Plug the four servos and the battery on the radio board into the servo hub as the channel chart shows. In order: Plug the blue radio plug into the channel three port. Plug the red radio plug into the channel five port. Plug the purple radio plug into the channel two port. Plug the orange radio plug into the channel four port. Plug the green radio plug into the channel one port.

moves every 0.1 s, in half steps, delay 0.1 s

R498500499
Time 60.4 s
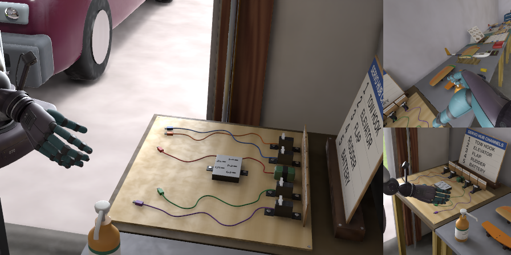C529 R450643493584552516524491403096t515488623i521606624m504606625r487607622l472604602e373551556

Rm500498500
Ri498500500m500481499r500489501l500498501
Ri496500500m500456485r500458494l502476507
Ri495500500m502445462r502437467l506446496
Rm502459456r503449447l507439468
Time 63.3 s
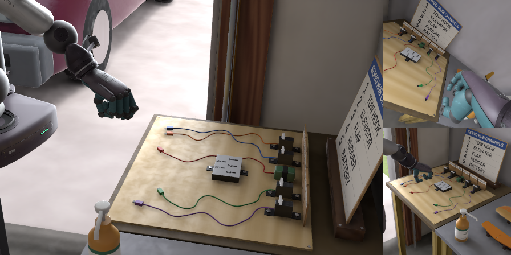C529 R464652536503600493597495478009t518529606i518564607m506543574r490540566l479539560e362552544

R528522656500434545500t500499500
R530526653504432546500
R529532646508434546500
R530538639513434546500
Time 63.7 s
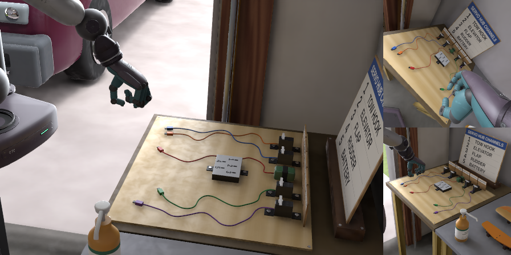C529 R468656559481598490597520513010t518529606i518565608m506543574r490540566l479539560e379550545

R529544632516434544500
R528548625521434544500
R528554616524436541500
R528558607527436540500
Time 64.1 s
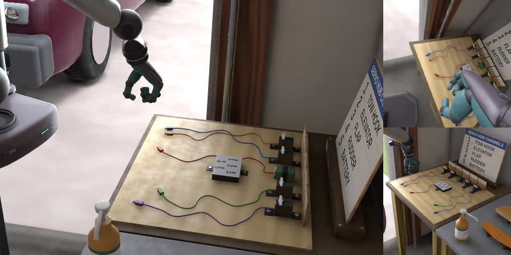C529 R472663580462592488579539547010t518529606i518565608m506543574r490540566l479539560e401554552

R528562598529436536500
R526566593532434534500
R525572586535434528500
R524576579539436526500
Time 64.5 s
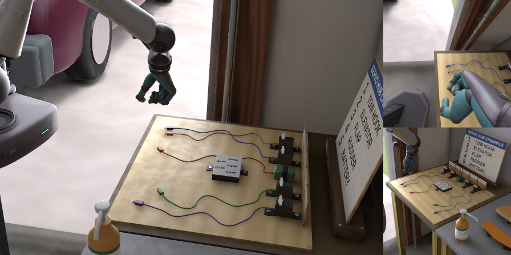C529 R477674597448584486545541580010t518529606i518565608m506543574r490540566l479539560e425564555

R523578576541436520500
R524578574546438516500
R522580573550438511500e616628504
R521580570550444507500
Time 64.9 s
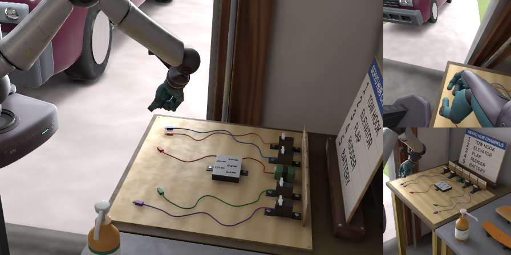C529 R480685607445583487515525596010t518529606i518565608m506543574r490540566l479539560e446581554

R518578564547450503500
R514572554540460500500
R507562535528474498500
R504550520516486499500
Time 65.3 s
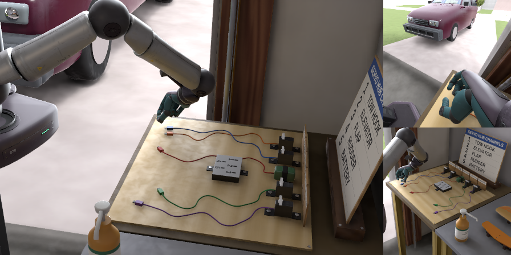C529 R483696616447584493491503600010t518529606i518565608m506543574r490540566l479539560e457599556

hold
R498514504
hold
hold
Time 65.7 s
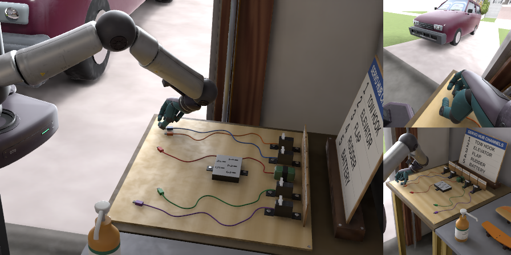C529 R483701618447585494488500599010t518529606i518565608m506543574r490540566l479539560e459603556

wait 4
R496496498
hold
hold
R496498498
hold
hold
R496506509502500487500t500502500i500499500
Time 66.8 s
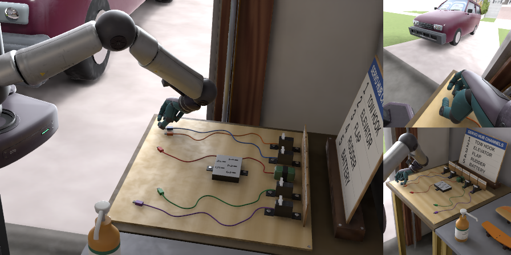C529 R483700617447585494489500599010t518529606i518565608m506543574r490540566l479539560e459603556

R495514520502500479500t500505498i501496498m500500498r500500499l500500498
R494526522502500477500t500502499i500498499m500500499r499500500l500500499
R496534518503500481500t500504498i500496498m500500498r500500498l500500498
R498536508t500499501i500501501m500500501r500500501l500500501
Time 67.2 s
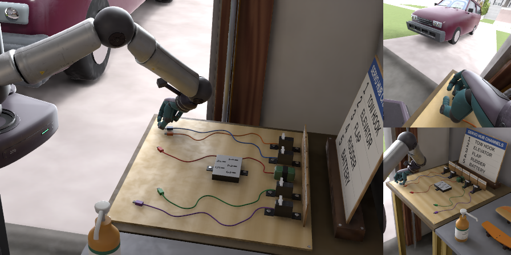C529 R483705621457590495489500599004t518533605i518561606m506543572r490540565l479539558e458601557

R496530503
R497520501
hold
hold
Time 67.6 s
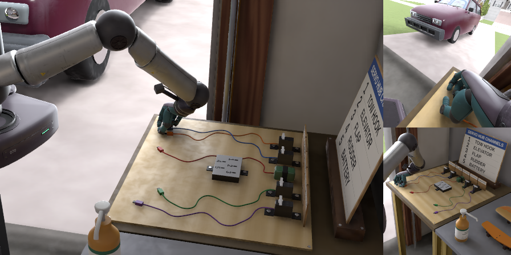C529 R483708621458591495489500599007t518531606i518563607m506543574r490540566l478539560e459603557

Rt500499500
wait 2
Rt499499501
hold
R501498498
R507498499
R515498501
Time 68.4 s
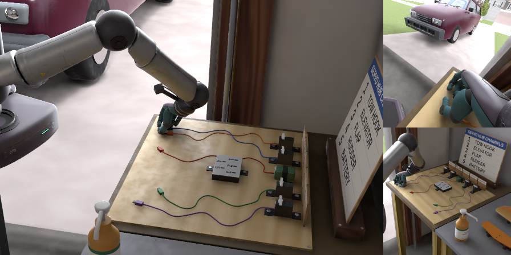C529 R484708621458591495489500599008t518530606i518563607m506543574r490540566l478539560e459603557

R521498502
R523498502
R525498503t499500500
R526498502
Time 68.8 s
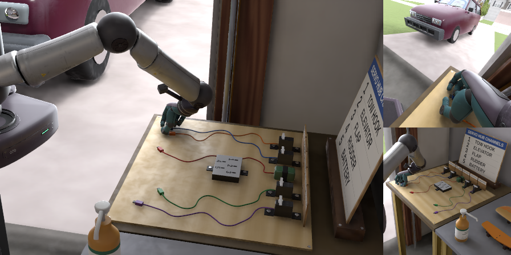C529 R487708622458591495489500599008t518530607i518563607m506543574r490540566l478539560e460606558

R526498502
R526498502
R523500502500500504500
R517502502498500517500
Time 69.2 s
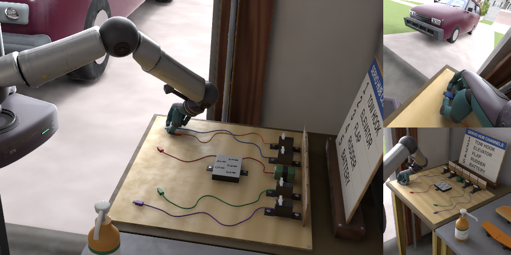C529 R492708622458590495489500599008t517530607i518563607m506543574r490540566l478539560e461609559

R506504501497500525500t501500500
R500506500
R498508499498500513500
hold
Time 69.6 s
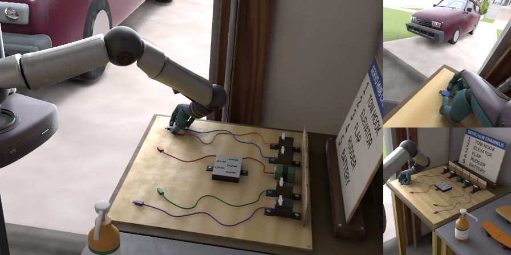C529 R493708622449586494489500599008t518530606i518563607m506543574r490540566l478539560e463616561

hold
Rt498500501i499501501
hold
hold
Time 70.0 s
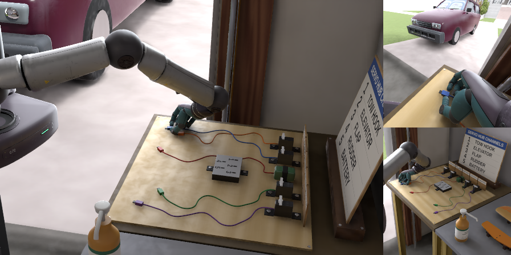C529 R493708622448585494489500599007t519531606i518563607m506543574r490540566l478539560e463617561

hold
Rt499505500i500496501
hold
Ri500496501
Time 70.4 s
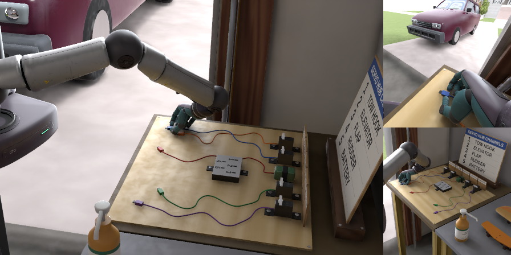C529 R493708622448585494489500599003t518534606i518561607m506543574r490540566l478539560e463617561

Ri500496500
Rt499499500i500499500
Rt500506496i502492496m500500498r500500498l501500498
Rt501514492i503486492m500500497r500500497
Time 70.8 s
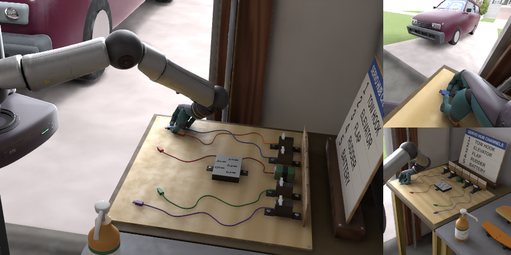C529 R493708623448585494489500599001t518535606i518559607m506543574r490540566l478539560e463617561

Rt501517490i503484490m500500497l501500497
Rm500500497r500500497
Rt502519489i504482489m500500497r500500497l501500497
Rm500500497r500500497
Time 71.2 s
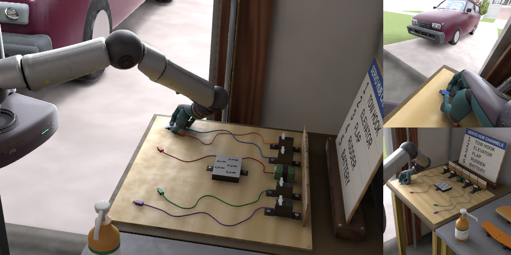C529 R493708622448585494489500599000t519536605i519558607m506543569r490540562l479539556e463617561

Rm500500497r500500497l500500498
Rm500500497r500500497l500500498
hold
Rm500500497r500501498l500501498
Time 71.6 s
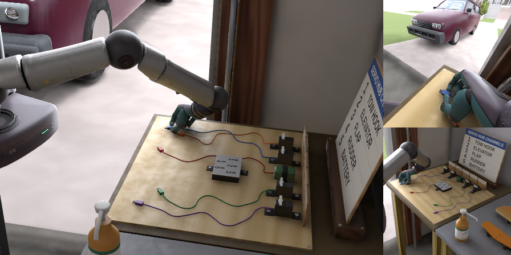C529 R493708623447585494489500599000t519535606i518558607m507543565r490540558l479540553e463617561

Rm499498505
hold
hold
Rm500498505
hold
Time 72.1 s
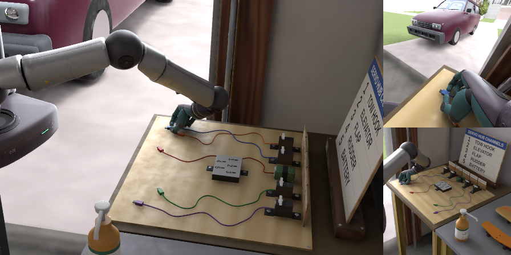C529 R493708623447585494489500599000t519535606i518558607m506541571r490541558l479540552e463617561

Rm500498504
Rm500498504
hold
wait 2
R495488496
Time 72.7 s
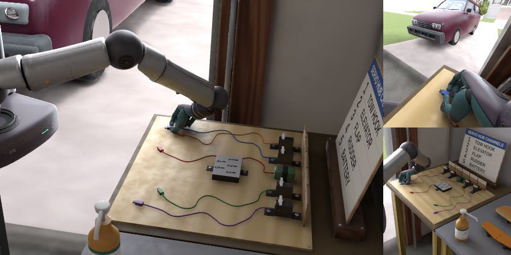C529 R493708623447585494489500599000t519535606i518558607m506537576r490541558l479540552e463617561

R499472493501502498500
R511452474506510492500
R527436453513518482500
R545434426518532469500e476406413
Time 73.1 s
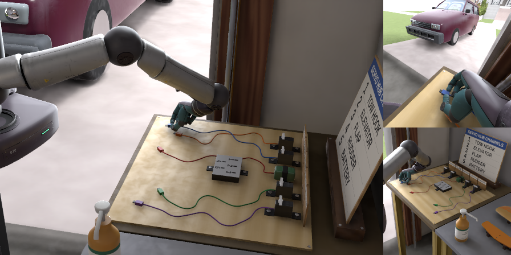C529 R495703620450587498492498600000t519536606i518558607m506537576r490541558l479540552e462611557

R556436409518542458500
R560444405514548449500
R557450407507552445500
R551460414497552443500
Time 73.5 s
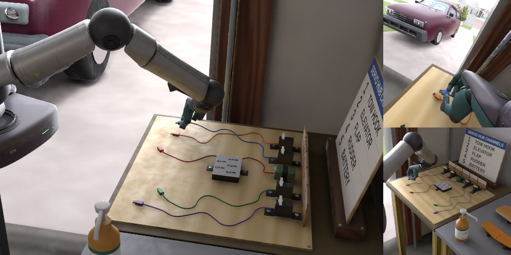C529 R506693605478596516517488598000t519536606i518558607m506537576r490541558l479540552e455594540

R548466421490552444500
R542474427483552445500
R539478434475552446500
R534482439469552449500
